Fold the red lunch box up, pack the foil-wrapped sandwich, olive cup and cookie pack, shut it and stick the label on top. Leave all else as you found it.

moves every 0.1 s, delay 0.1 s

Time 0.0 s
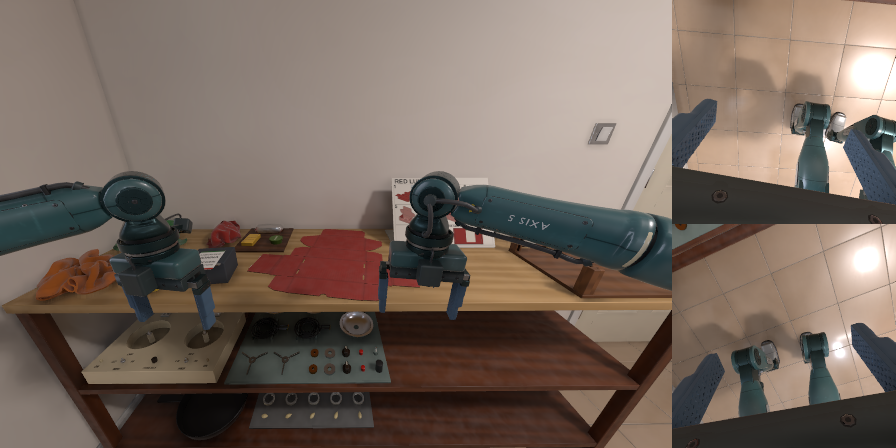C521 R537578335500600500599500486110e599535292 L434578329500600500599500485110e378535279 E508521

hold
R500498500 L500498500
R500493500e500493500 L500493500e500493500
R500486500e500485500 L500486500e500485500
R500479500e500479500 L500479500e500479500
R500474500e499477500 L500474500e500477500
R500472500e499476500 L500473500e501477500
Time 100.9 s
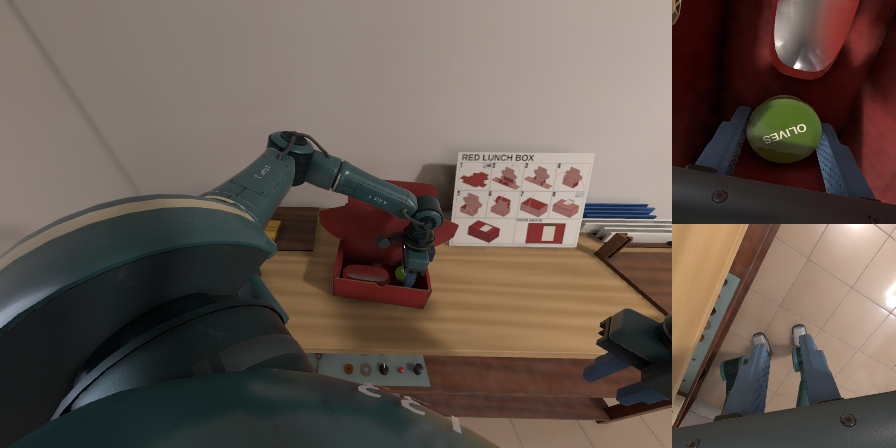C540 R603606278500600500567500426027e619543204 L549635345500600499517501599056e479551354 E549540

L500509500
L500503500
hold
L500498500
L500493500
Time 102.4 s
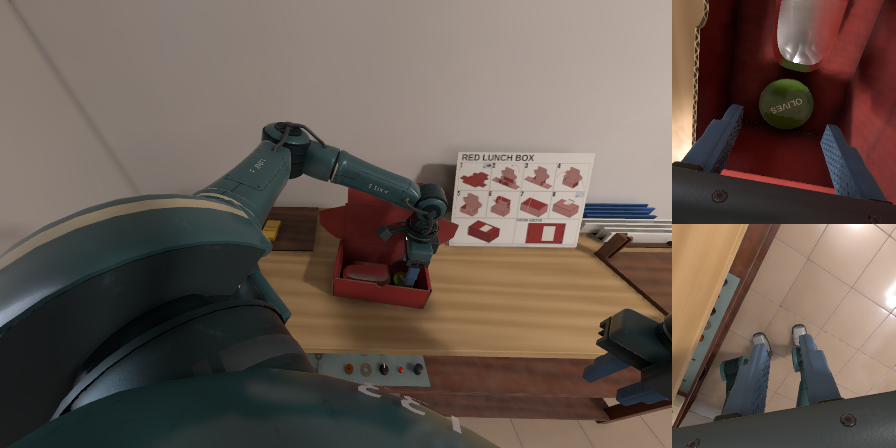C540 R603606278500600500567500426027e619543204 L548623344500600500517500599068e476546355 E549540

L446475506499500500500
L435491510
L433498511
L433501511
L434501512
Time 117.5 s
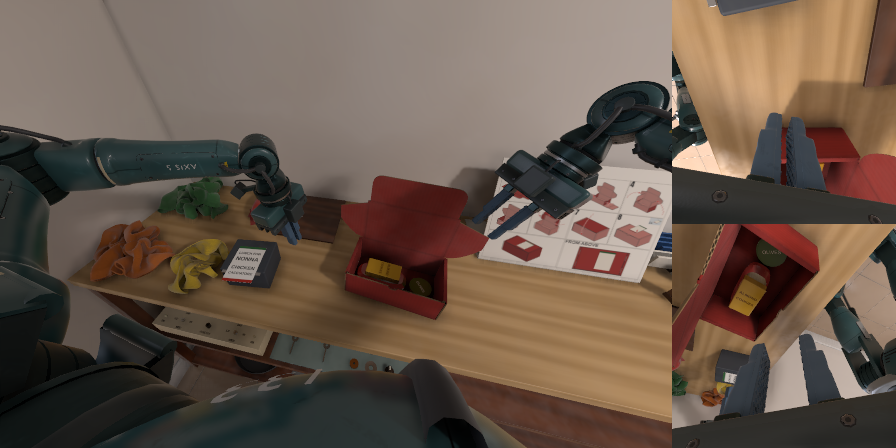C542 R569573328452588499534517408027e621538259 L480602346516599505555486582002e399540315 E520542

R502467528491532518500 L526496528505537495500e520502515
R501480537491533518500 L526496529506538494500e522502515
R501493541491532517500 L524498529506538495500
R501501535493525513500 L521497532506537495500
R501502524496516509500 L519498533506537495500
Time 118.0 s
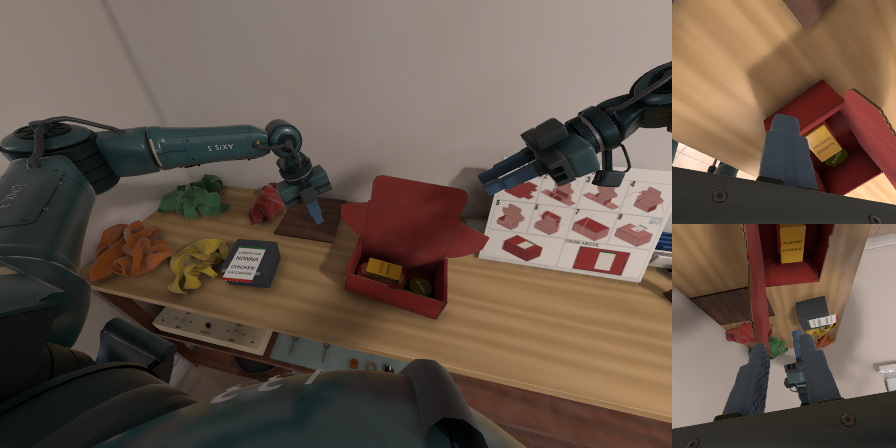C542 R570561345432571520475503403027e620538260 L493600360527596499592474529000e411541323 E520542

R500502512499508505500 L517499534506537495500
R500501504500503502500 L514500533506536495500
L510500527505529496500
R500500500 L506500519503520498500
L503499510502510499500
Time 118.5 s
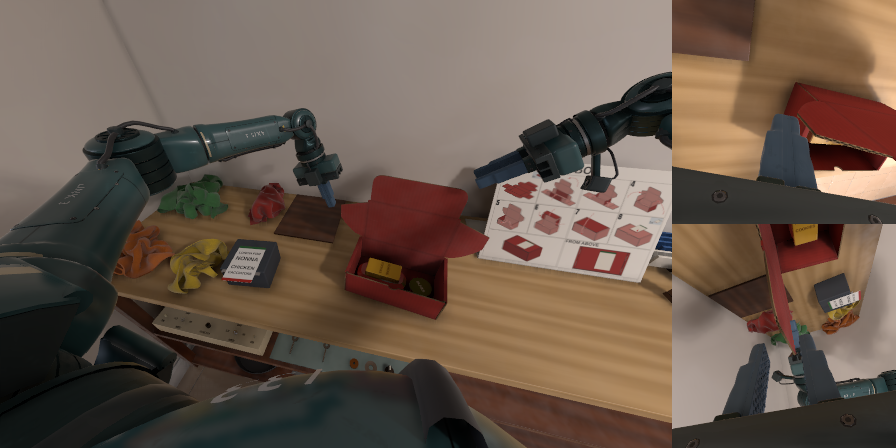C542 R571562349430567526465499406027e620540261 L500600376532594489590466472000e426545330 E520542

hold
hold
hold
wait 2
R500499500
hold
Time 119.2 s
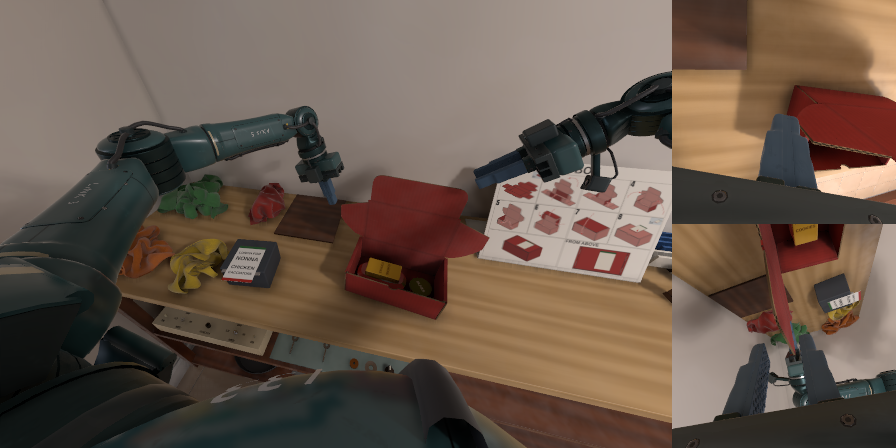C542 R570562349430567526465499406027e620540261 L501600377532594488588466467000e429545331 E520542

hold
hold
R485514506 L505503504
R471527511499500500485e491507512 L509505507
R467532512499500500500 L513506508
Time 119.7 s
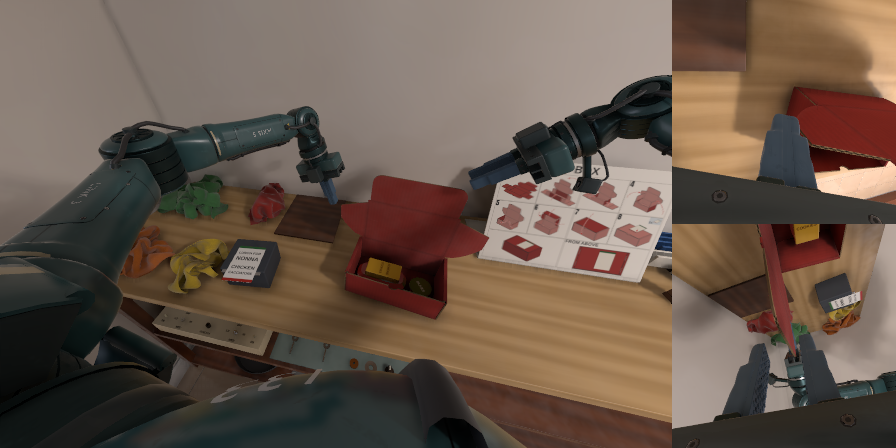C542 R567565351430567526465499406027e619541262 L502600379532594488588466467000e430545331 E520542

R474524510500500500478 L513505506
R483517506 L514504501
R490510504 L514504498
R493509502 L514504496
L513504494
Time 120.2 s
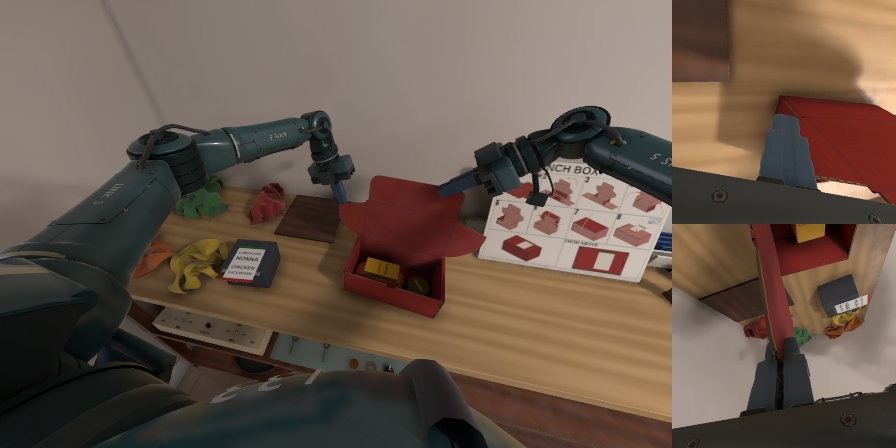C542 R557573355430567526465499406002e615544268 L509603380532594488588466467000e437547333 E520542

L508503487
L502502481501500500500
L495501479508500497500e467494494
L493501479516500494500
L494501477521500493500
